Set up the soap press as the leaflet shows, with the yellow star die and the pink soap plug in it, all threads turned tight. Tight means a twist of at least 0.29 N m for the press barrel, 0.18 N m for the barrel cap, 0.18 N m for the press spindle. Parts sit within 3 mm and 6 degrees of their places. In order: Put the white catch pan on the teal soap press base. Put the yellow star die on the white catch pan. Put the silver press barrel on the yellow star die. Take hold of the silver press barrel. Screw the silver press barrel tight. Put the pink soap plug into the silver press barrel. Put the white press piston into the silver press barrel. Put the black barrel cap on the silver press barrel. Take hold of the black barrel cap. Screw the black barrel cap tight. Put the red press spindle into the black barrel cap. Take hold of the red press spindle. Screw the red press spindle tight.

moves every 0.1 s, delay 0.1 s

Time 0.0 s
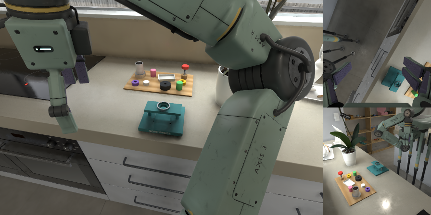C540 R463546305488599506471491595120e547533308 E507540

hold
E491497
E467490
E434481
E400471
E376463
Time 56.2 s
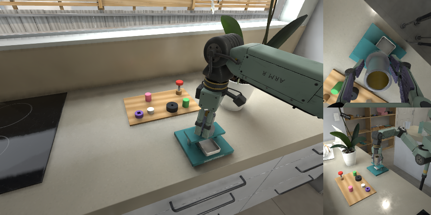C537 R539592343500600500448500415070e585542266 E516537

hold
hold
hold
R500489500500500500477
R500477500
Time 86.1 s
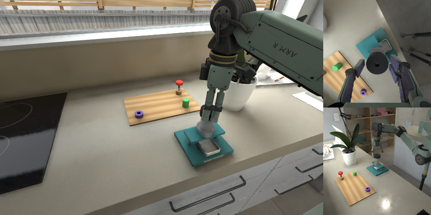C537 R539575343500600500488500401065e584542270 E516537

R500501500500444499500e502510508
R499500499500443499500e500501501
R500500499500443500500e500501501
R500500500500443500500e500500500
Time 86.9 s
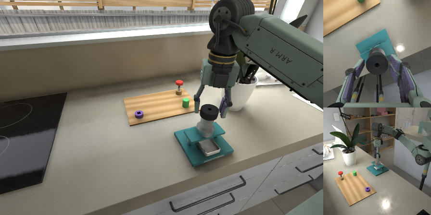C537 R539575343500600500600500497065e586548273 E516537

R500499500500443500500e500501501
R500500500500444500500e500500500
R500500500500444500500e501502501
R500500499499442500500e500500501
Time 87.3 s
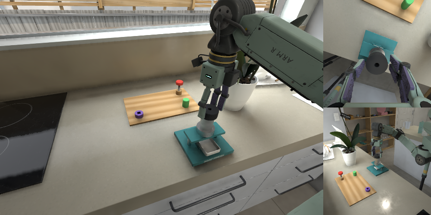C537 R539575343500600501570500572065e585547273 E516537

R500500500500444500500e500501501
R500500500500443500500e500500500
R500500500500443500500e499497498
R500500500500443500500e499498499
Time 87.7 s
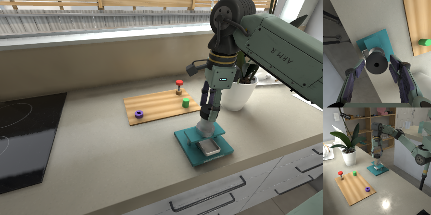C537 R539575343500600500493500600065e586548273 E516537

R500500500500444500500e500501501
R500500500500444500500e500500500
R500500500500443500500e501503502
R500500500500444500500e500501501
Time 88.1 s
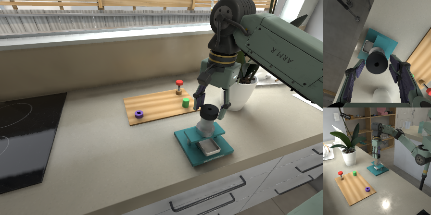C537 R539575343499600500421499562065e586547273 E516537

R500500500500444500500e501506505
R501500500500443499500e501505503
R500500500500455500500e501502500
R500501500500479500500
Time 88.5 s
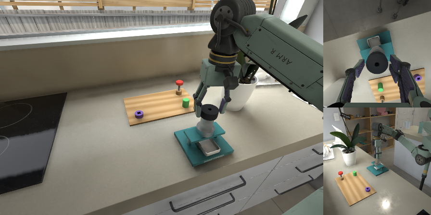C537 R539575343500600500402500483065e586550275 E516537

R500500500500495500500
hold
R500500500500500500460
R500500500500500500460
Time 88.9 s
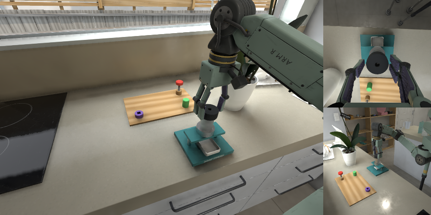C537 R539575343500600500407500464065e586549274 E516537

R500500500500500500460
R500500500500500500460
R500500500500500500460
R500500500500500500490
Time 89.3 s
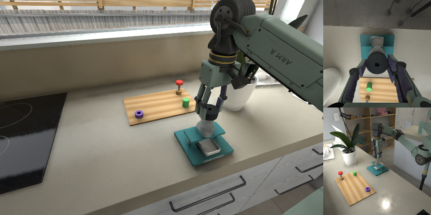C537 R539575343500600500407500464053e586550275 E516537

R500500500500500500490
R500500500500500500490
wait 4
R500500500500523500500
R500500500500546500500
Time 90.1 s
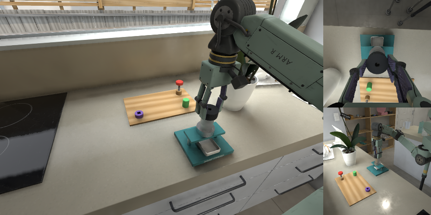C537 R539575343499600500406499467052e586550275 E516537

R500501500500556499500e493474484
R500501500500555500500
R500501500500556500500e495485491
R500501500500556500500e498497499
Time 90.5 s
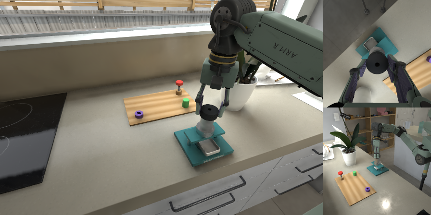C537 R539575343500600500411499546052e584541269 E516537

R500501500500556500500e499498499
R500501501500556500500e499499500
R500501501500557500500e500501502
R500501501500557500500e499499501
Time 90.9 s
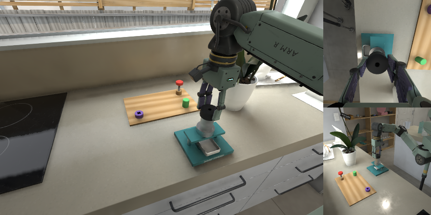C537 R539575343500600500473500596052e583539268 E516537

R500501501500557500500e500500501
R500501501500556500500e500502503
R500501501500557500500e499499501
R500501501500557500500e499499501
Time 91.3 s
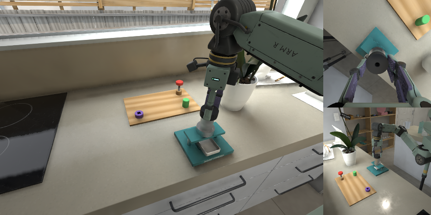C537 R539575343500600500553500585052e583539268 E516537

R500501501500556500500e501502502
R500501501500557500500e500502503
R500501501500557500500e500501502
R501501501500557500500e500501501
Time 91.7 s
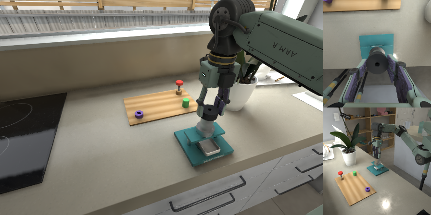C537 R539575343500600500598500519052e583539268 E516537

R501501501500557500500e500500501
R501501501500557500500e500501501
R501501501500557500500e500501501
R501501501500557500500e500500500
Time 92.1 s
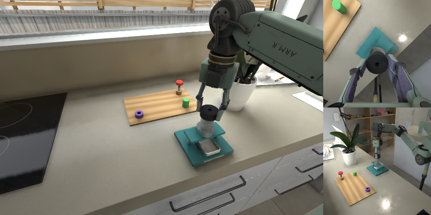C537 R539575343500600500580500440052e583539268 E516537

R501501501500556500500e500500500
R501501501500556500500e500500500
R501501500500557500500e499497498
R501501500500556499500e500499499
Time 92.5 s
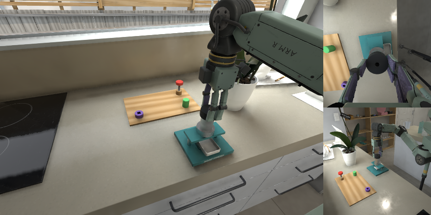C537 R539575343500600500511500401052e583539268 E516537

R501501500500558499500e497494496
R501501500500554500500
R501501500500533500500
R500501500500512500500
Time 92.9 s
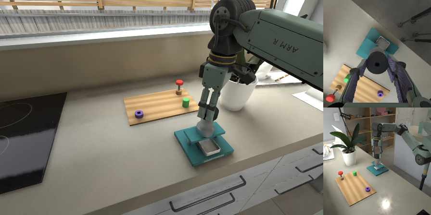C537 R539575343500600500438500422052e581535266 E516537

hold
hold
R500501500500499500513
hold
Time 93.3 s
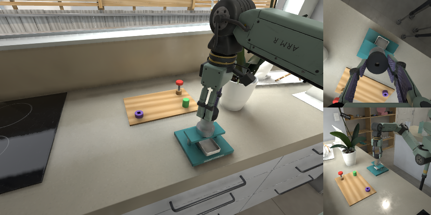C537 R539575343500600500434500425052e580534265 E516537

hold
hold
R500500500500496500500
R500499500500477500500
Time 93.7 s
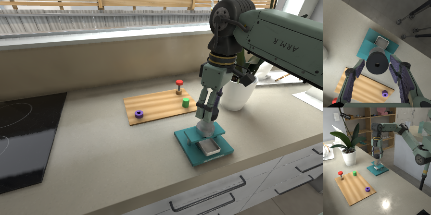C537 R539575343499600500435500424065e581534265 E516537

R500499500500456500500
R501500500500446500500e511526515
R500501500500444500500
R500501500500444500500
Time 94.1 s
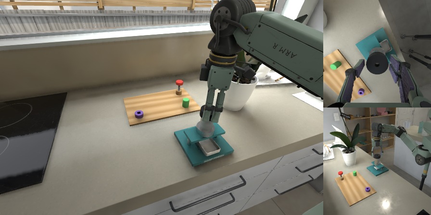C537 R539575343499600500492500400065e584541269 E516537

R500500500500444499500e503512509
R500500500500443499500e501506505
R499500500500443500500e500501502
R500500500500443500500e500500500
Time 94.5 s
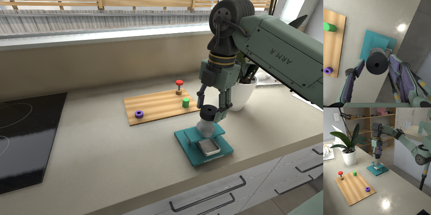C537 R539575343500600500568500427065e586548273 E516537

R501500500500444500500e500501501
R500500500500444500500e499499501
R500500500500444500500e499496498
R500500500500445500500e500499499
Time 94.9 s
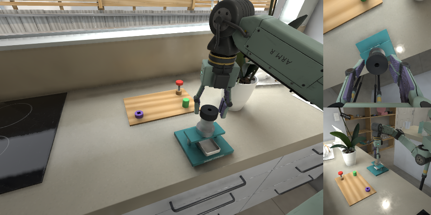C537 R539575343500600500600500501065e586548273 E516537

R500500500500444500500e500499499
R500500500500444500500e500501501
R500500500500443500500e500501500
R500500500500444500500e500500500
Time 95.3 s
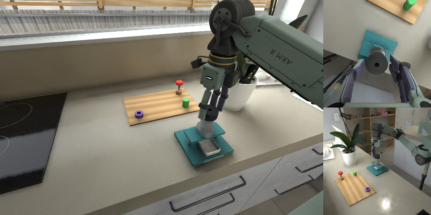C537 R539575343500600500566500575065e586548273 E516537

R500500500500444500500e501502500
R500500500500443500500e500499500
R500501500500444500500e500501501
R500500500500444500500e500500500
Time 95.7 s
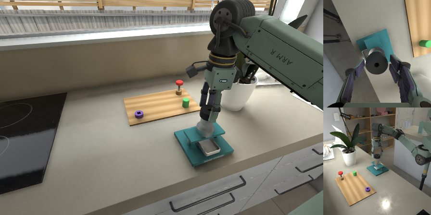C537 R539576343500600500490500600065e586548273 E516537

R500500500500444500500e499497498
R500500500500444499500e499498500
R500500500500444500500e500500501
R500500500500443500500e500500500
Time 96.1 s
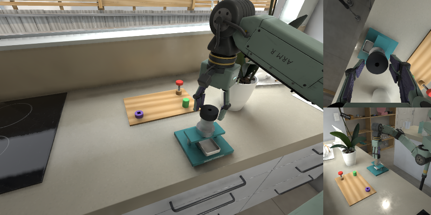C537 R539576343500600500420500560065e586548273 E516537

R500500500500444500500e500502502
R500500500500444500500
R500500500500447500500e501506505
R500501500500466500500e499497498
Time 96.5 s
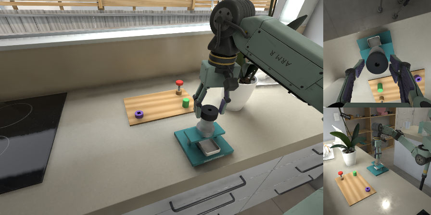C537 R539575343499600500402499483065e586550275 E516537

hold
hold
R501500501500500500460
R500500500500500500460
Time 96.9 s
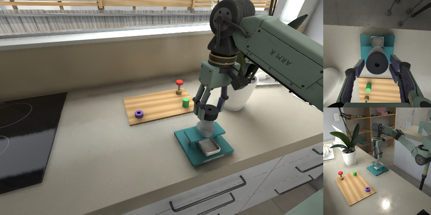C537 R539575343500600500407500463065e586549274 E516537

R500500500500501500460
R500500500500501500460
R500500500500500500460
R500500500500500500490
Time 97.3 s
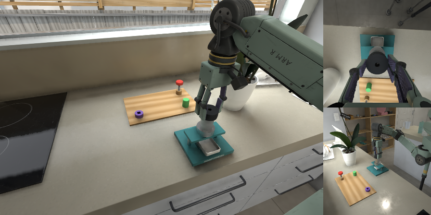C537 R539575343500600500407500463053e586549274 E516537

R500500500500500500490
R500500500500500500490
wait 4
R500500500500522500500
R500500500500545500500
R500500500500555500500e493474485
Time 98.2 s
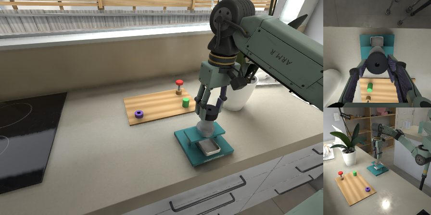C537 R539575343500600500403500474052e586548273 E516537

R500500500500554500500
R500500500500556500500e495486492
R500500500500555500500e499499499
R500500500500556500500e499498499
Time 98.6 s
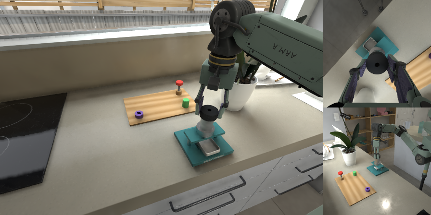C537 R539576343500600500414500552052e583540268 E516537

R500500500500556500500e499499500
R500500500500555500500e501502502
R500500501500556500500e499499501
R500500501500555500500e499499501
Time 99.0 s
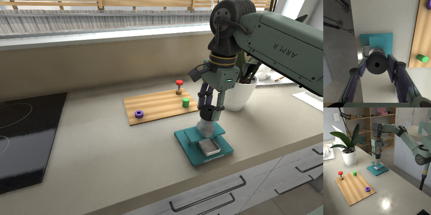C537 R539576343500600500479500598052e583540268 E516537

R500500501500556500500e500502502
R500500501500556500500e499499501
R500500501500555500500e499499501
R500500501500556500500e501502503
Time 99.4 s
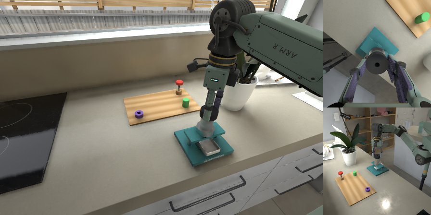C537 R539576343500600500556500583052e583539268 E516537

R500499501500555500500e499499501
R500499501500555500500e499499501
R500499501500556500500e498497500
R500499501500555500500e499498500
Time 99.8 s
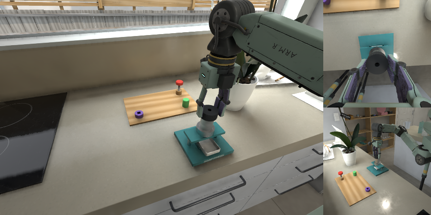C537 R539576343500600500599500516052e583539268 E516537

R500499501500555500500e501502502
R501499501500556500500e500500501
R501499501500556499500e499498500
R501499501500556499500e500501501
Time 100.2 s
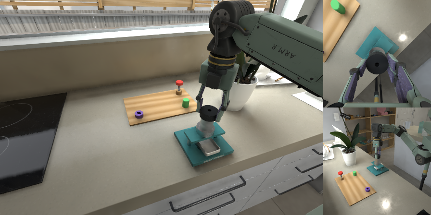C537 R539576343500600499580500440052e583539268 E516537

R501499501500556499500e499499500
R501499501500556499500e499498499
R501499501500554499500e501503502
R501499501500547500500e500500500
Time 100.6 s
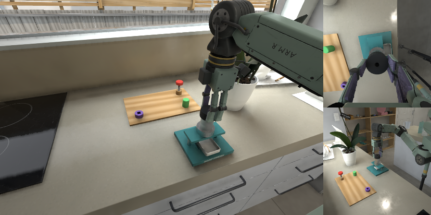C537 R539576343500600500511500401052e583539268 E516537

R501499500500539500500
R501499500500537500500
R500499500500533499500
R499499501500522500500
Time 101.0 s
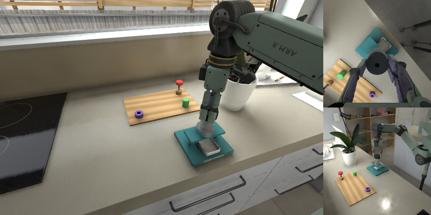C537 R539576343500600499453499412053e582536266 E516537

R500499501500509500500
hold
hold
R500499501501502500517
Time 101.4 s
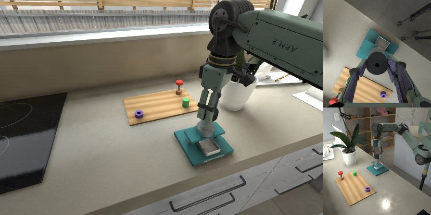C537 R539576343500600499437500422053e580533265 E516537

Re502503501
hold
hold
hold
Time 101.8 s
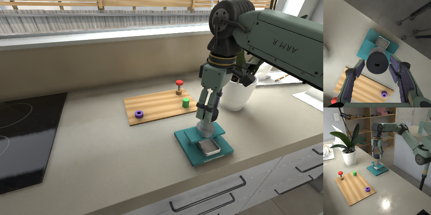C537 R539576343500600500436500423068e581534265 E516537

hold
hold
hold
R500489500500499500490
R500478501
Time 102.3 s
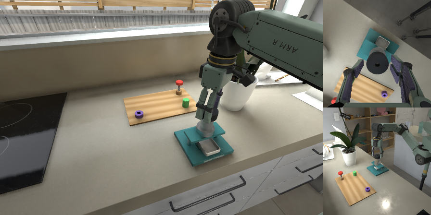C537 R539575343500600500436500423070e581534265 E516537

R499475504502497500500
R498479509504494499500
R497484519509488496500e501508514
R496488528513483494500e504515518
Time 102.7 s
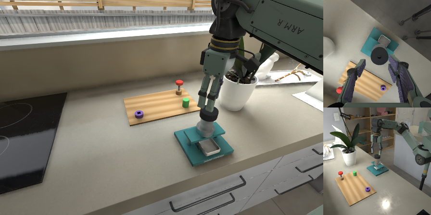C537 R539566346501600505441504419060e578531266 E516537

R496494534516479492500e504514516
R495497536517477491500e505517517
R494500537517477489500e506522519
R494502539517477488500e506521515
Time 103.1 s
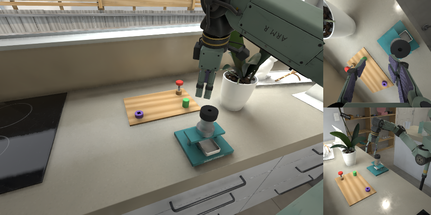C537 R537563360507596528471529409060e580538274 E516537

R494504538517478487500e505517510
R494505538518478486500e507526514
R495507537517479485500e507527513
R494509538517480484500e506522508
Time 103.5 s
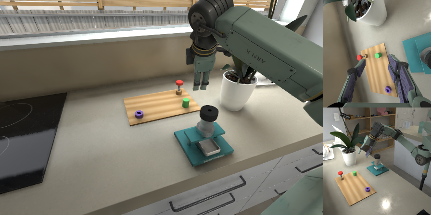C537 R534565377511584554508553416060e582547280 E516537

R494511536516481483500
R494513533515483484500
R496514525512488488500
R497514516508492492500
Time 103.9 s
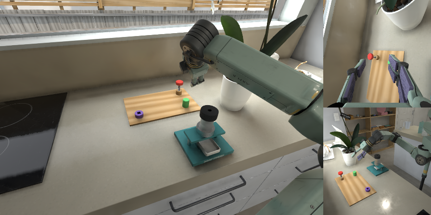C537 R532569391513567573541564434060e584554284 E516537

R498510507505496496500
R500504502502498499500
hold
R500500500500500500500
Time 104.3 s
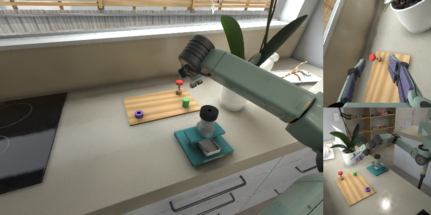C537 R532572394512562578548565441060e585558284 E516537

B500500501
B503496509
B508488524
B515479541
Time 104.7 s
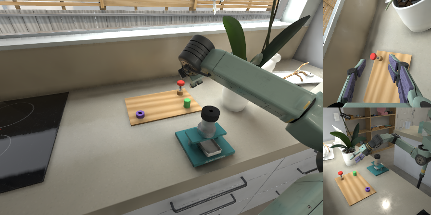C537 R531572394512562578548565441060e585558283 E516537

B520472554
B523468562
B523468564
B522469562
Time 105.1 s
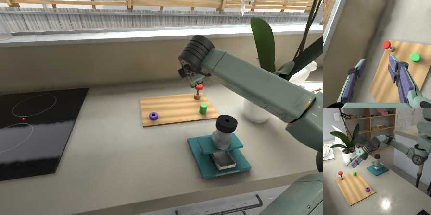C537 R531572394512562578547565441060e585558281 E516537

B520473555
B515479542
B508488524
hold
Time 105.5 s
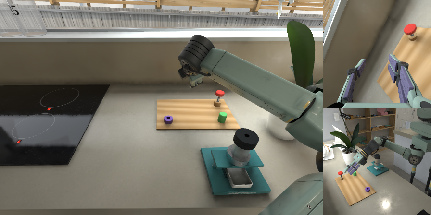C537 R531573394512562577547565441060e585558282 E516537

hold
hold
hold
hold
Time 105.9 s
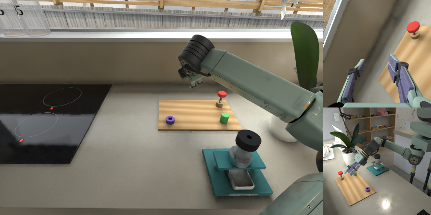C537 R531572394512562578547565441060e585558284 E516537

hold
R501492498499499499500
R503485494497498497500
R506487488493496495500
R508494485490495493500
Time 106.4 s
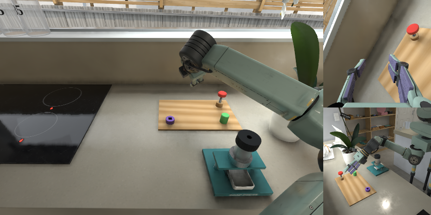C537 R532569393512563577550563440060e585556283 E516537

R509499487491495494500
R508500492492495495500
R510496497489496496500
R514490501484496496500
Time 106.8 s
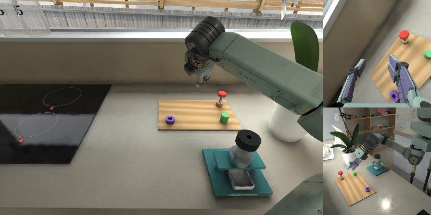C537 R535568388513571569559550437060e584552281 E516537

R520483503479495497500e482492526
R525480504475493498500e476492534
R527480504473492499500e468484535
R526480503473491500500e461479534
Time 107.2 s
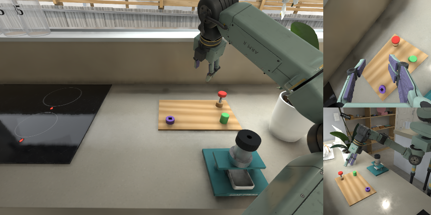C537 R544562389511588547566528431060e577548290 E516537

R524484502477491501500
R522490503482491502500
R522494503484491502500e459488527
R518497502489492502500e465487520
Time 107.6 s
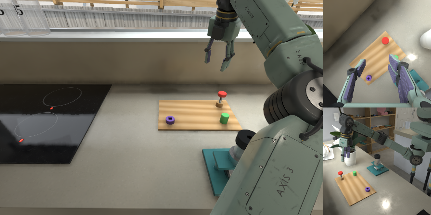C537 R554555390505599516576507435060e561541303 E516537

R512500502494494500500e477492511
R511503503497495500500e482496509
R509505504497495500500e481497510
R509508503496495501500e474499514
